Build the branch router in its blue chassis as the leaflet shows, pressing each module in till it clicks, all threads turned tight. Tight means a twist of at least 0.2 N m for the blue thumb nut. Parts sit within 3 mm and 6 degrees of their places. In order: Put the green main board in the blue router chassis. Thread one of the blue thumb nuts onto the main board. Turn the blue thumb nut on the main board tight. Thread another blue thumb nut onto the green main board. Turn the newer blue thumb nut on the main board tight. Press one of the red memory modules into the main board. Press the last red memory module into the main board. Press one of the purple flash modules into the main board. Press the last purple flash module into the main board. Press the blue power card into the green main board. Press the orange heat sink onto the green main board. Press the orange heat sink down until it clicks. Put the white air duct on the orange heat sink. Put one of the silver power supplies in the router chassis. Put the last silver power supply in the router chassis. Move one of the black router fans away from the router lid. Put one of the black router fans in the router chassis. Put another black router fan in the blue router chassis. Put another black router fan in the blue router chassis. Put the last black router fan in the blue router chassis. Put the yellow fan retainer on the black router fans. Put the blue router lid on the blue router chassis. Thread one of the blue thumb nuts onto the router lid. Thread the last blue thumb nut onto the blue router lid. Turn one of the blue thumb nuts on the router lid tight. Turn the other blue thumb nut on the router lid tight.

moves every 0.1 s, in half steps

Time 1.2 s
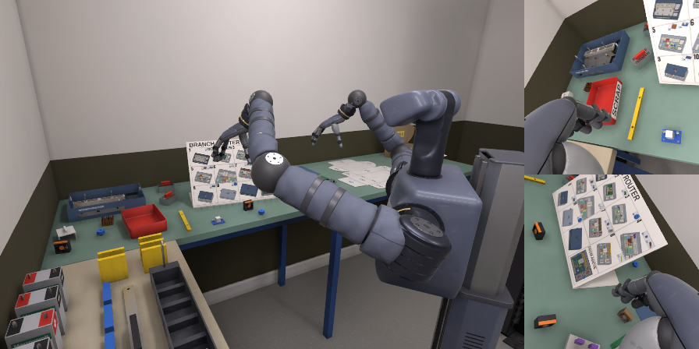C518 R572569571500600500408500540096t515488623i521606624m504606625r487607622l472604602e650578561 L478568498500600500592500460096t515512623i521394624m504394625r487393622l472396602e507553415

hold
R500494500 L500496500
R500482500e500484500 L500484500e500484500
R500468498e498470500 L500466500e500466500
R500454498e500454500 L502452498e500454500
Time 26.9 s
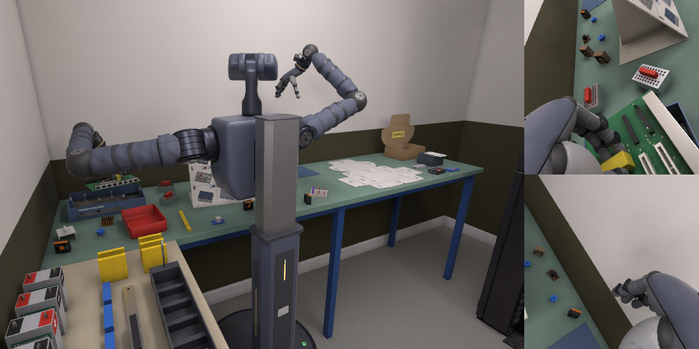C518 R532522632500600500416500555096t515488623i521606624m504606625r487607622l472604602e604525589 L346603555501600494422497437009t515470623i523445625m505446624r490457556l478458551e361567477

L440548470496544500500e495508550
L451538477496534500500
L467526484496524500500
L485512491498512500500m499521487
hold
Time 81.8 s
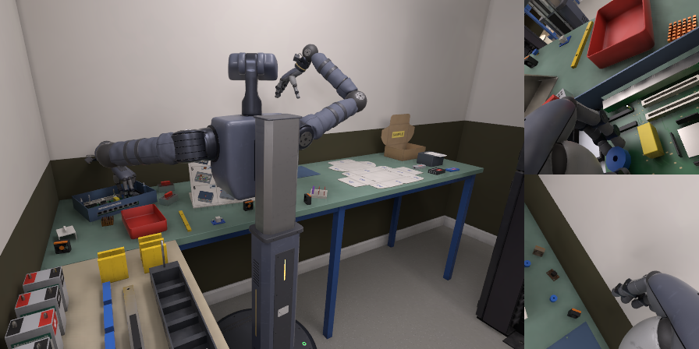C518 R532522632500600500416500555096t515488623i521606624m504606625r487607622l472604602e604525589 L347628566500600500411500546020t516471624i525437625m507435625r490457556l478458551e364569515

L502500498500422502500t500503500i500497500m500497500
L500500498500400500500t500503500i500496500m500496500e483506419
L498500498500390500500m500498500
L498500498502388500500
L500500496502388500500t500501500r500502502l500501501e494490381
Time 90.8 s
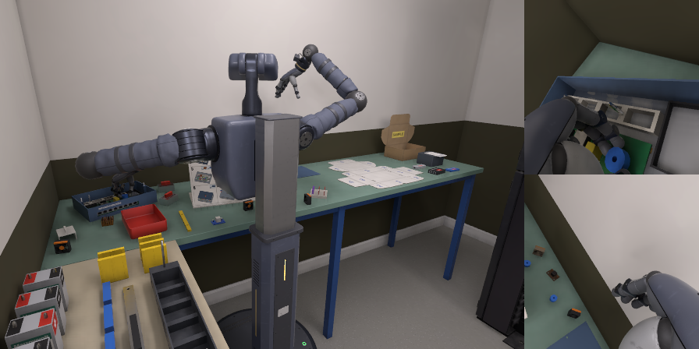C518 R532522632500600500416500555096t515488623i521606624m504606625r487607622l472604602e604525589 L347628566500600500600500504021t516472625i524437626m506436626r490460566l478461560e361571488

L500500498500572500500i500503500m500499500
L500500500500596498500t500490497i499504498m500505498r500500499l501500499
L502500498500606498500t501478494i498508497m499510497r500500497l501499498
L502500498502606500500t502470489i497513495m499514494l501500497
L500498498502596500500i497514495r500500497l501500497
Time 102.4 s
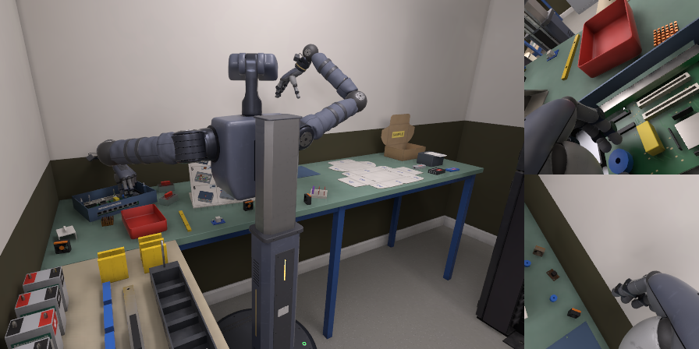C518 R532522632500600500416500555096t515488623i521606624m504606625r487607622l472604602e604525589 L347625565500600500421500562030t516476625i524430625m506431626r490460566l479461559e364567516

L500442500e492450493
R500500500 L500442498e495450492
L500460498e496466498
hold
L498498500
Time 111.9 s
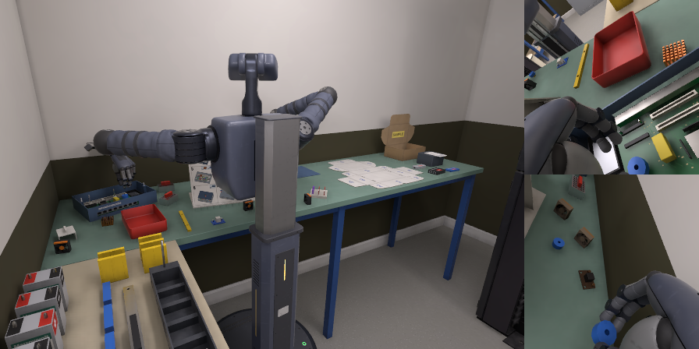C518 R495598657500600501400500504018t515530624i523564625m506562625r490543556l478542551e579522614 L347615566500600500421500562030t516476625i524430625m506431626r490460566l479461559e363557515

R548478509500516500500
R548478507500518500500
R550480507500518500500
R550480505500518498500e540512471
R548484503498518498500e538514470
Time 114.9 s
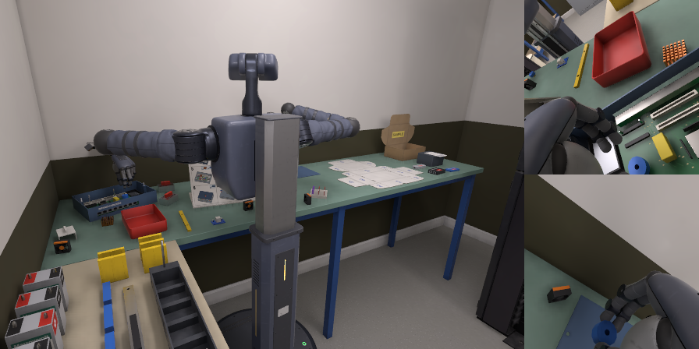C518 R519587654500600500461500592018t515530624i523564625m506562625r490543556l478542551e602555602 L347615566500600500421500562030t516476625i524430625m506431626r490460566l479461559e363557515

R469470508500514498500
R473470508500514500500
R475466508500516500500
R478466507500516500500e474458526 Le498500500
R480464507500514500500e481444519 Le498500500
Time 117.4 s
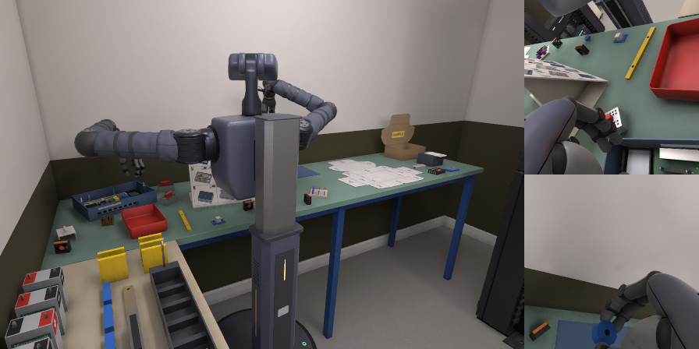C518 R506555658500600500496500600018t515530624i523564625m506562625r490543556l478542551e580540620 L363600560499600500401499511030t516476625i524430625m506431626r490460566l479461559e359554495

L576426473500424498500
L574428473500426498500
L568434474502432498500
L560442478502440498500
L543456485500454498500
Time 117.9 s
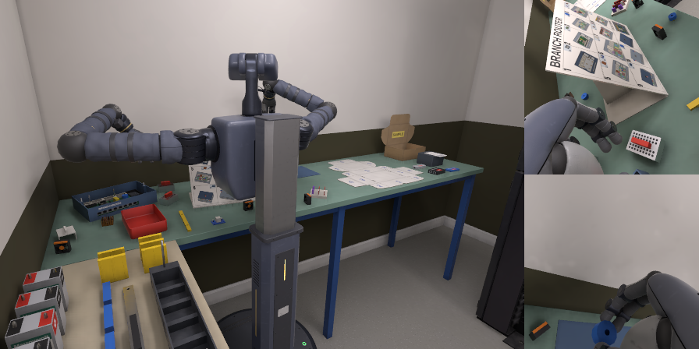C518 R506556658500600500496500600018t515530624i523564625m506562625r490543556l478542551e580540620 L381583554499600500412499452030t516476625i524430625m506431626r490460566l479461559e362551470

L529472490500470498500
R500500502 L514488497500484498500
L504496500
hold
hold
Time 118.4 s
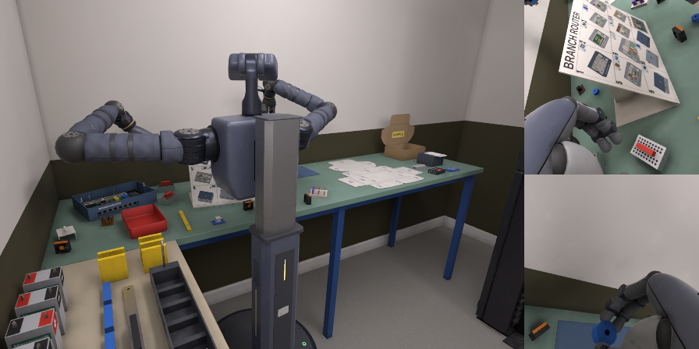C518 R506556658500600500496500600018t515530624i523564625m506562625r490543556l478542551e580540620 L383580553500600500418500443030t516476625i524430625m506431626r490460566l479461559e363551466

B499500500
B491500500
B476500500
B461500500
L507494486 B451500500
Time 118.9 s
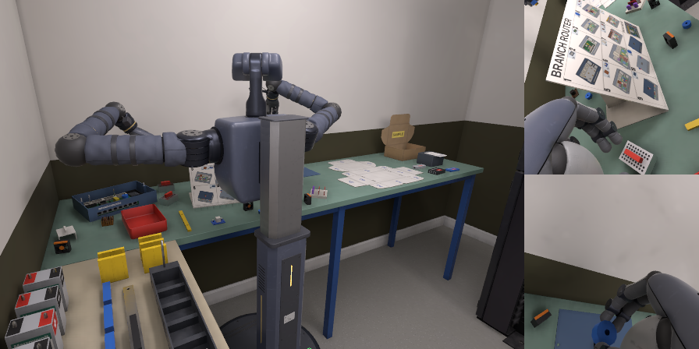C518 R511556649500600500496500600018t515530624i523564625m506562625r490543556l478542551e584540612 L389581544501600500418500443030t515476625i524430625m506431626r490460566l479461559e368551458

B448500500
B453500501
B464500501
B480500500
B494500502
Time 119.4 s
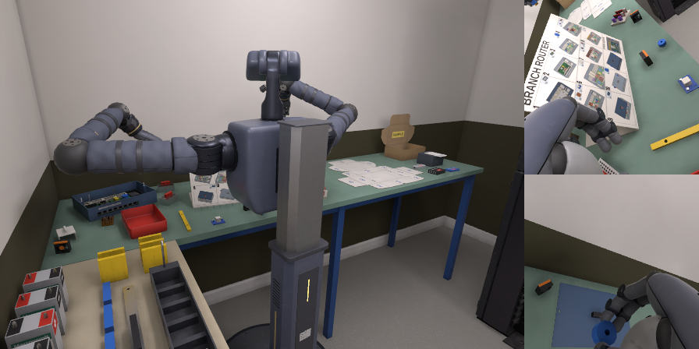C518 R522555631500600501496499600018t515530624i523564625m506562625r490543556l478542551e596540594 L400580526500600501418500443030t516476625i524430625m506431626r490460566l479461559e379551440

B501500509
B501500520
B500500531
R498496494 L501498492 B500500541
B500500550
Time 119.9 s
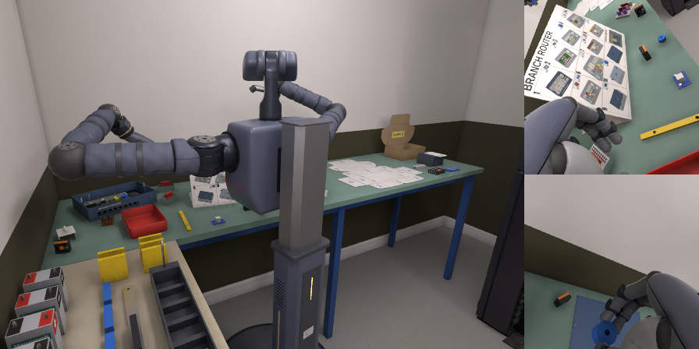C518 R506555632500600500485500599018t515530624i523564625m506562625r490543556l478542551e586540600 L395580514500600500424500435030t516476625i524430625m506431626r490460566l479461559e383551429

R496500500 B500500558
L498502502 B500500565
B500500571
L500500496 B500500575
B500500578
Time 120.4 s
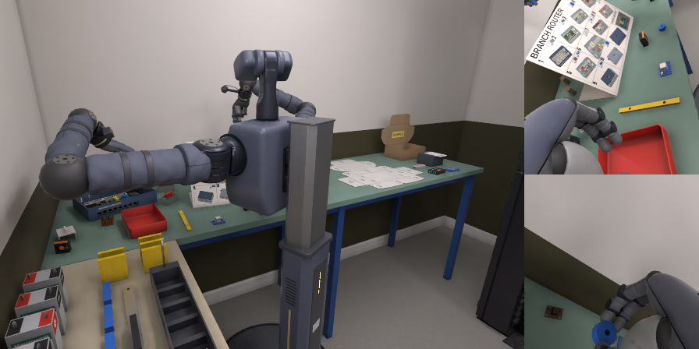C518 R467556625500600500461500592018t515530624i523564625m506562625r490543556l478542551e554539614 L390580483500600500443500418030t515476625i524430625m506431626r490460566l479461559e400551398

B500500580
R498500500 B500500581
B500500580
B500500578
Rt500513496i499493498m501494498 B500500574
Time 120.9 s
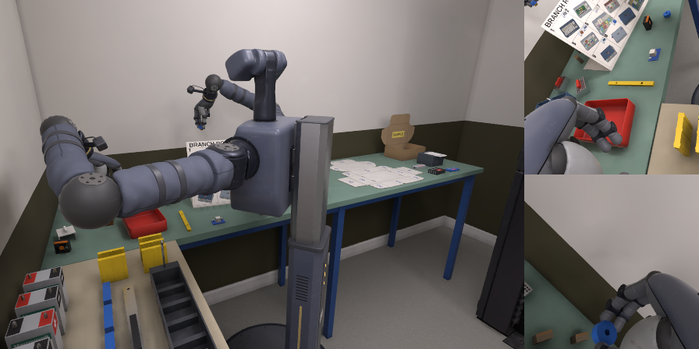C518 R426556604500600500435500576018t515530624i523564625m506562625r490543556l478542551e512539620 L395580446500600500470500405030t516476625i524430625m506431626r490460566l479461559e429551367

B500500569
R502500502 B500500563
B500500556
R502500502 B500500547
B500500537
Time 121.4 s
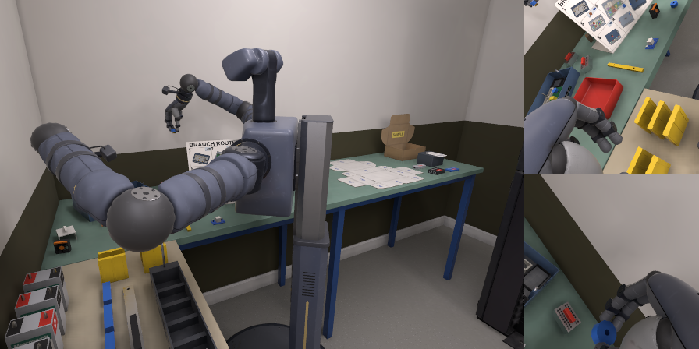C518 R402556583500600500421500561018t515530624i523564625m507562625r490543556l478542551e481539615 L405580421500600500491500400030t516476625i524430625m506431626r490460566l479461559e457551351

R502500502 B500500527
L500498504 B500500517
R504500504
hold
L500500502
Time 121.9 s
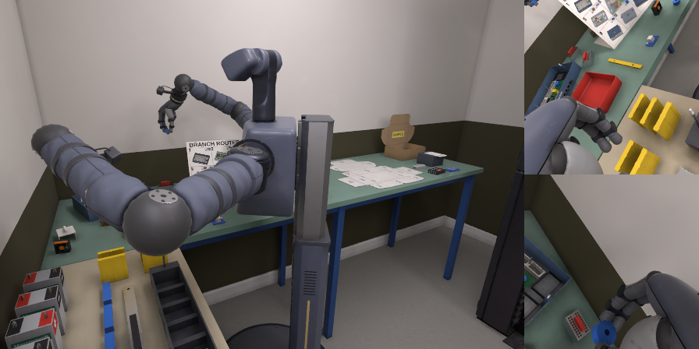C518 R398556578500600500418500558018t515530624i523564625m507562625r490543556l478542551e474540614 L407580417500600500495500400030t516476625i524430625m506431626r490460566l479461559e464551348

hold
hold
hold
R481510487
R458522473
R431536457
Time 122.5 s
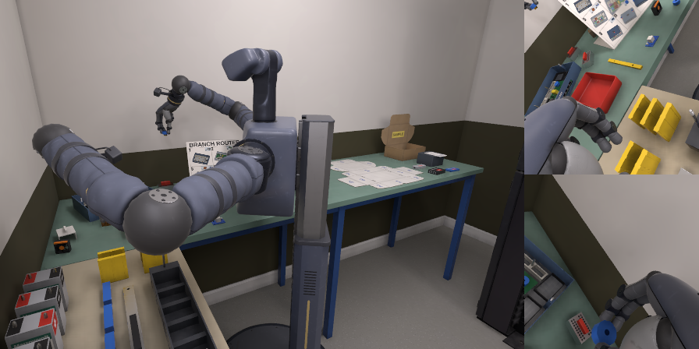C518 R394558576500600500418500558018t515530624i523564625m507562625r490543556l478542551e470539612 L407580417500600500495500400030t516476625i524430625m506431626r490460566l479461559e464551348

R413546444500498500500
R406552438
R404552438t502513496e419502447
R404550438500498502500
R404550438
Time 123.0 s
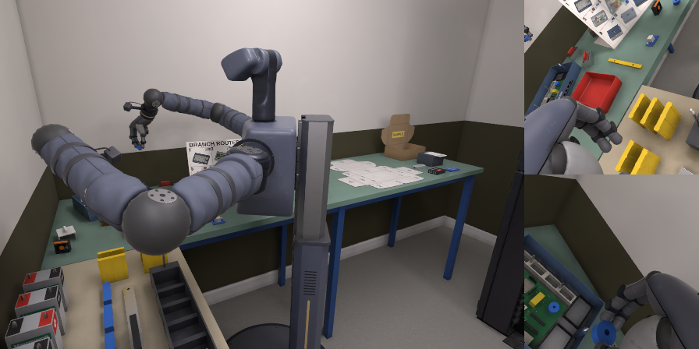C518 R370571560501600500418501557018t515530624i523564625m507562625r490543556l478542551e449540599 L407580417500600500495500400030t516476625i524430625m506431626r490460566l479461559e464551348

R404552438
R404552438
R404550438500498502500e435516416
R404550438e442514408
R410554442
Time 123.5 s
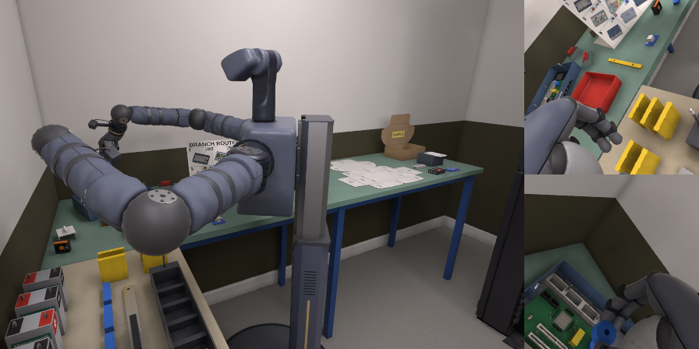C518 R344585543501600500417501556018t516530624i523564625m507562625r490543556l478542551e431545576 L407580417500600500495500400030t516476625i524430625m506431626r490460566l479461559e464551348

R417560446
R436570460
R458578473500498504500
R479584491
R494580500
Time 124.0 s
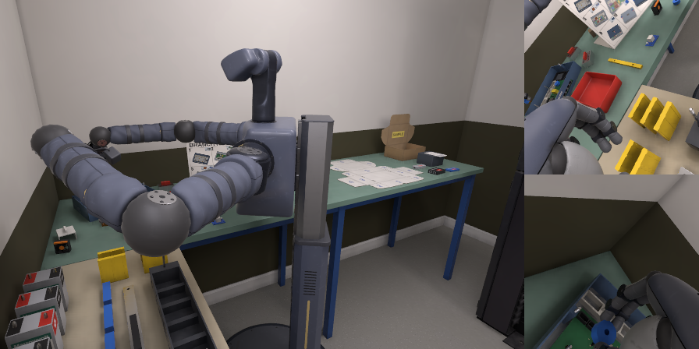C518 R330604533500600500416500555018t516530624i523564625m507562625r490543556l478542551e423555557 L407580417500600500495500400030t516476625i524430625m506431626r490460566l479461559e464551348

R500566502
R500546502
R500524500
hold
hold
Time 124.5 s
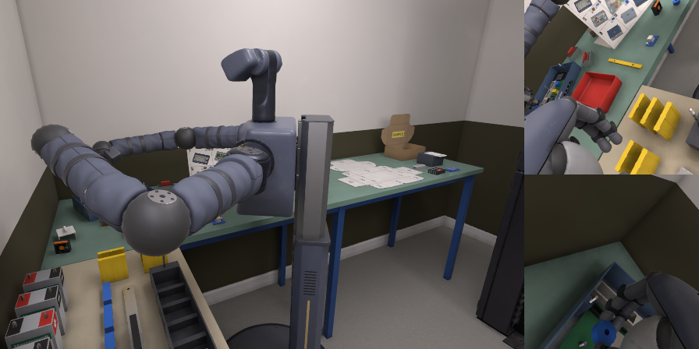C518 R330615533499600500416500555018t516530624i523564625m507562625r490543556l478542551e423561557 L407580417500600500495500400030t516476625i524430625m506431626r490460566l479461559e464551348

hold
hold
R502518502e502502502
R504536502498502498500e498510496
R504542502
R502536500
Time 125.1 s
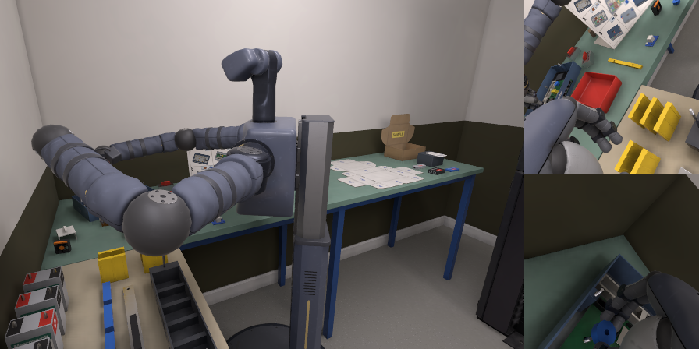C518 R330621533500600499417501556018t516530624i523564625m507562625r490543556l478542551e423563557 L407580417500600500495500400030t516476625i524430625m506431626r490460566l479461559e464551348

R500526500
R500520500
R500516500i499494498m499493497
R500516498
hold
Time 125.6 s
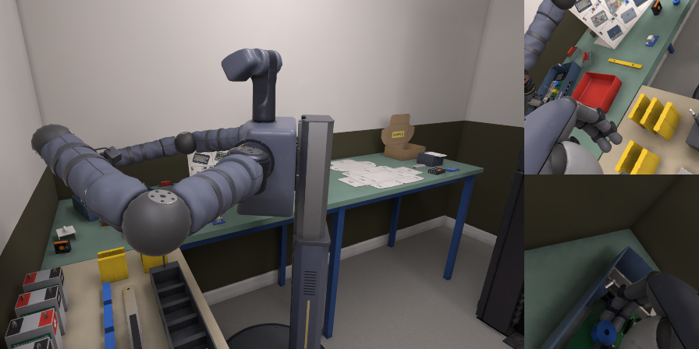C518 R330627533500600499417501556018t516530624i523564625m507562625r490543556l478542551e423566555 L407580417500600500495500400030t516476625i524430625m506431626r490460566l479461559e464551348

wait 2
Rt501510497i500495499m500495498
Rt500503500i500498500m500498500
Rt500499500i500501500m500501500
Rt500498500i500502500m500502500
R502502500t500497500i500503500m500503500
Ri500503500m500503500
Rt500498500
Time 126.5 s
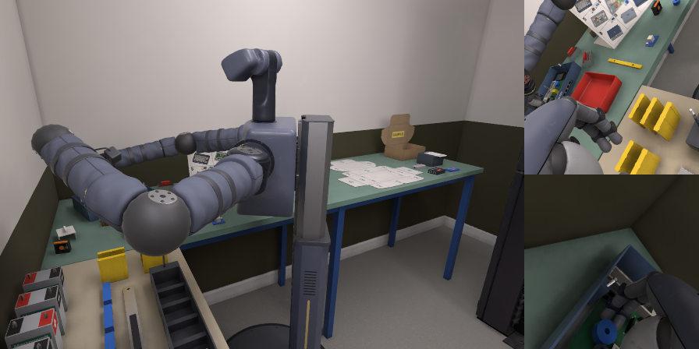C518 R330627533500600499417501556025t516526624i524568625m507565625r490543556l478542551e423567556 L407580417500600500495500400030t516476625i524430625m506431626r490460566l479461559e464551348

Ri499500500m500504500r500499502l500499501
R500494500t500499500i500499500r500498504l501498503
R500472500t500499500i500500501r500497505l501498506
R500442500i501501500r500499506l500499503
R500408500l500500502
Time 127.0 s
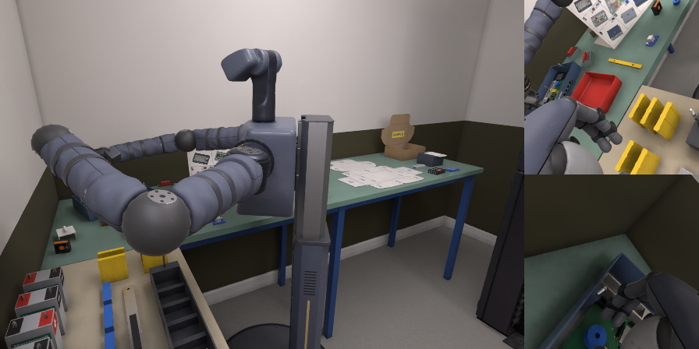C518 R330619533500600499417501556029t515525624i524568625m507569625r490541562l478540556e423564557 L407580417500600500495500400030t516476625i524430625m506431626r490460566l479461559e464551348

R500382502i500501500r500500504l500500502e499438510
R500370502r500500502e498430502
R502368500r500500502e500432496
R500370498r500500502l500500502e501438486
R500370500e501436478
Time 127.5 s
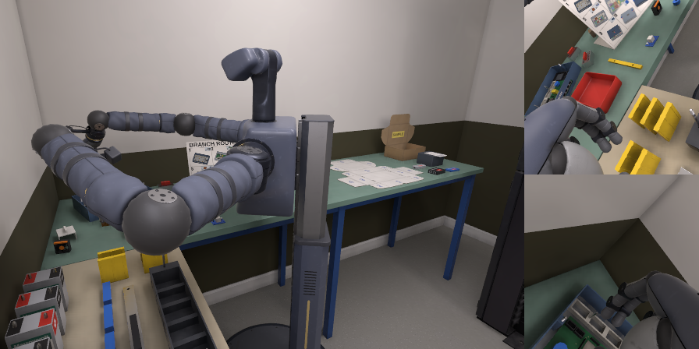C518 R330584533500600499417501556029t515525624i524569625m507569625r490541566l478540558e423547557 L407580417500600500495500400030t516476625i524430625m506431626r490460566l479461559e464551348

R500370500l501500501e504434468
R506370500l501499501e506434464
R528382502e514440497
R554402504
R577440511
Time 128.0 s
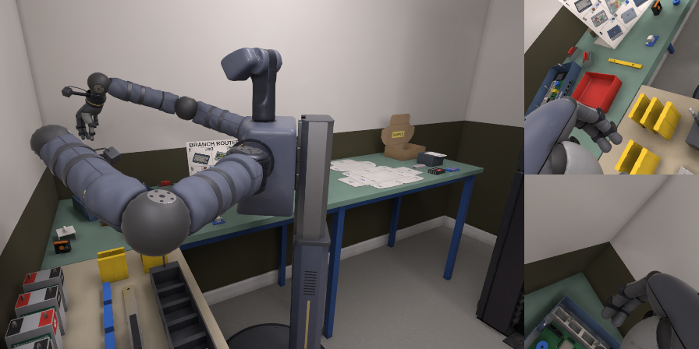C518 R338554533500600499417500556029t515525624i524569625m507569625r490540566l479539560e426531555 L407580417500600500495500400030t515476625i524430625m506431626r490460566l479461559e464551348

R593474514
R605492513e542496597
R617500512e548498593
R624504510e549504585
R618506510e549498573
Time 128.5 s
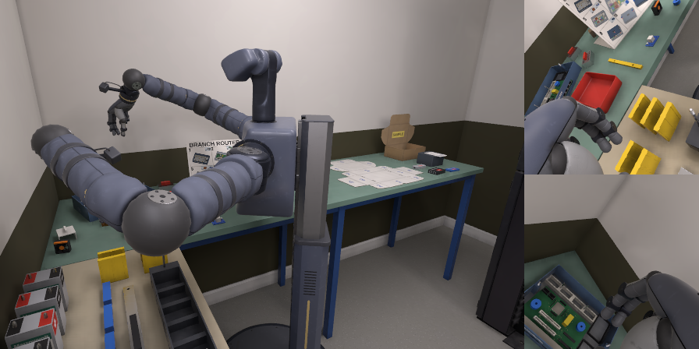C518 R367552537499600499417500556029t515525624i524569625m507569625r490540566l479539560e437529580 L407580417500600500495500400030t516476625i524430625m506431626r490460566l479461559e464551348

R596512510e546490557
R566520508e534494538
R536520502e519502521
R514512499500500498500
hold
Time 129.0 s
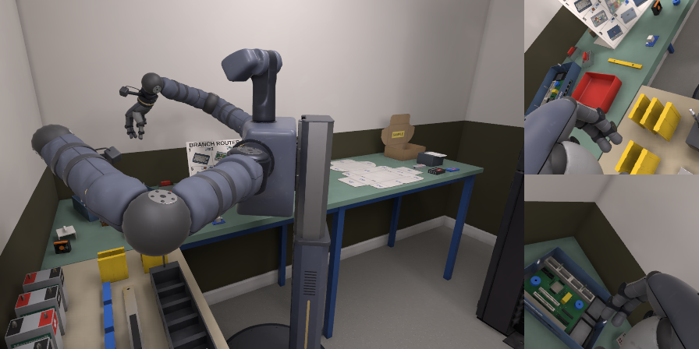C518 R380555538500600499417500556029t515525624i524569625m507569625r490540566l479539560e445529590 L407580417500600500495500400030t516476625i524430625m506431626r490460566l479461559e464551348

hold
hold
B500500498
R500502500 B500500492
B500500483
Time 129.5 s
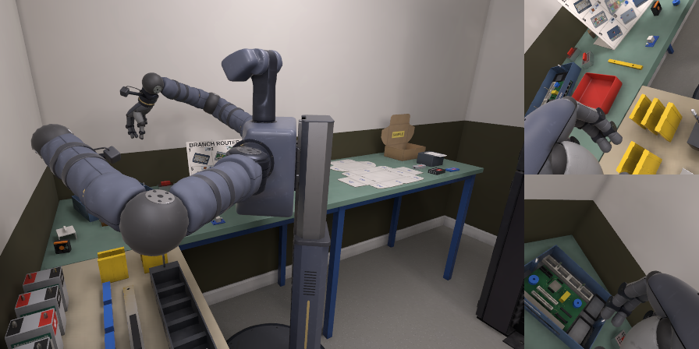C518 R381555540500600499418500557029t515525624i524569625m507569625r490540566l479539560e445529590 L406580419500600500493500400030t516476625i524430625m506431626r490460566l479461559e463551349

B500500472
R502500504 L500498504 B500500462
R502500506 B500500453
L500500504 B500500445
B500500439
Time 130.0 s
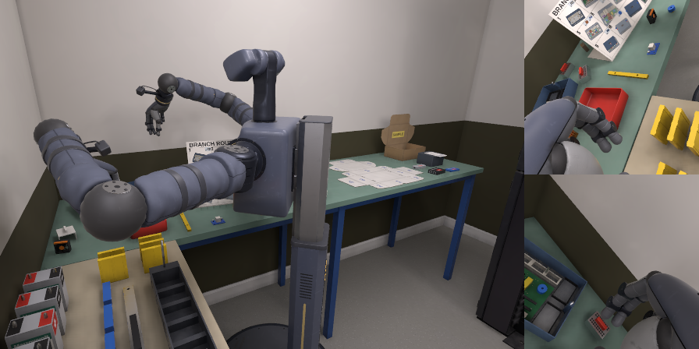C518 R393555562500600499428500570029t515525624i524569625m507569625r490540566l479539560e463529600 L397580438500600500477500403030t516476625i524430625m506431626r490460566l479461559e443551358

B500500433
B500500427
R502500502 B500500423
L502498502 B500500420
B500500419
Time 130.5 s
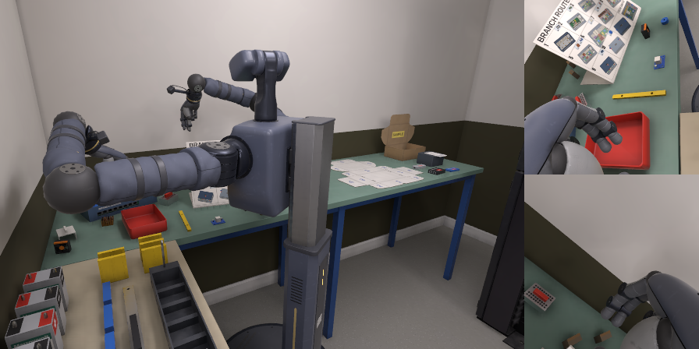C518 R420555593500600499450500587029t515525624i524569625m507569625r490540566l479539560e497529609 L390580473500600500451500413030t515476625i524430625m506431626r490460566l479461559e413551382

B500500418
L500500500 B500500419
B500500421
B500500425
B500500429
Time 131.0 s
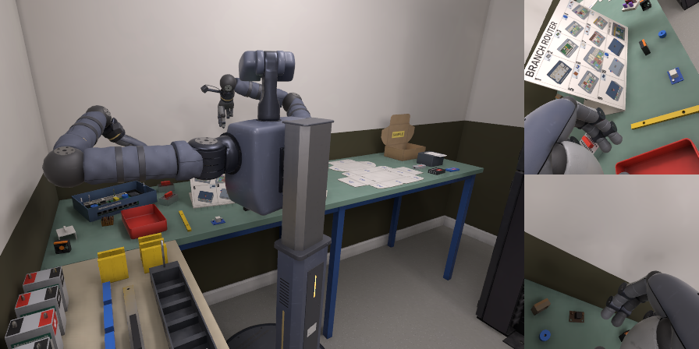C518 R457555616499600499478500597029t515525624i524569625m507569625r490540566l479539560e536529609 L394580509500600500428500431030t515476625i524430625m506431626r490460566l479461559e389551417

B500500435
B500500441
B500500449
R498498498 B500500457
L498500496 B500500467
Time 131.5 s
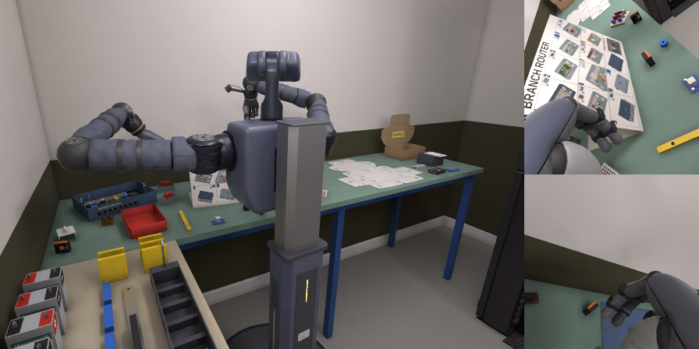C518 R485555624499600500497500600029t515525624i524569625m507569625r490540566l479539560e562529602 L402580532500600500415500447030t515476625i524430625m506431626r490460566l479461559e378551444

B500500476
R498500498 B500500486
R496500498 L498500498
hold
hold
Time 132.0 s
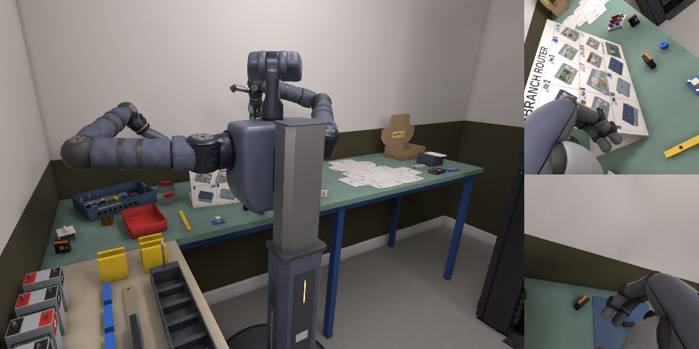C518 R489555625499600500501500600029t515525624i524569625m507569625r490540566l479539560e568529599 L403580536500600500414500450030t516476625i524430625m506431626r490460566l479461559e377551451

hold
hold
L482504499500484500500t499501500m500499500
L458508499500466500500t499502500i500499500m500498500
L434512498500448500500
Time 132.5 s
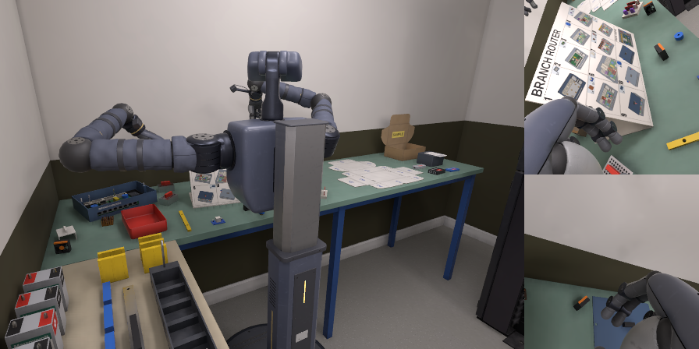C518 R490555625499600500501500600029t515525624i524569625m507569625r490540566l479539560e568529599 L397581536500600500423500436032t515477625i524430625m506430626r490460566l479461559e377552447

L418516497500434500500t500501500
L410518496500426500500
L408518498500424500500
L408518498500424502500
L408518498500424502500
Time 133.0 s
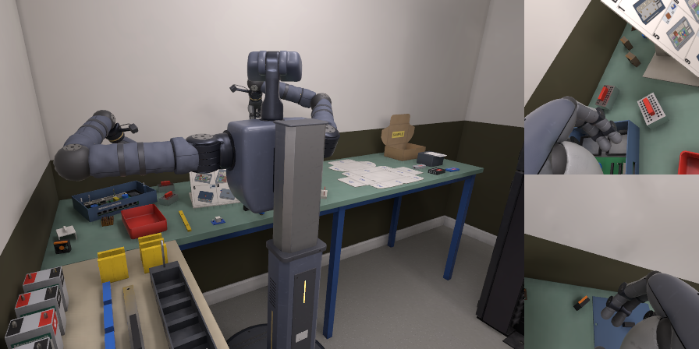C518 R489555625499600500501500600029t515525624i524569625m507569625r490540566l479539560e568529599 L373586534501600500482500402033t515477625i524429625m506429626r490460566l479461559e381554436

L408518498500424502500
L406518498500424502500
L408518498500424502500
L408518500500424502500
L410520500500426502500
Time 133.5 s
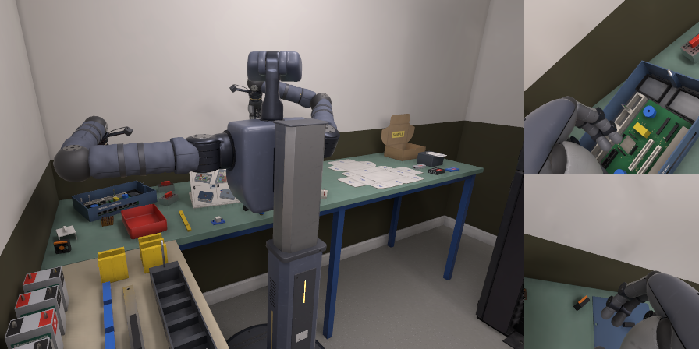C518 R489555625499600500501500600029t515525624i524569625m507569625r490540566l479539560e568529599 L348591533501600500550499413033t515477625i524429625m506429626r490460566l479461559e382554436

L410522500500426502500
L416536499500430502500
L428554499500440502500
L454572501500462502500
L480578501500484502500
